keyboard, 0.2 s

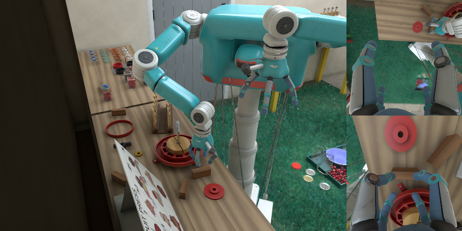R 89 755 869, 1 100 0, -90 1 45, 51, tips 0 -32 123, 32 0 123, 0 33 123, -32 0 123. L 255 403 718, 0 100 0, -93 0 36, 126, tips 0 73 123, 73 0 123, 0 -73 123, -73 0 123. Base. Camera 1664, -2 53 85, 100 3 0

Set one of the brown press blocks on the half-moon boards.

R> w1 x1
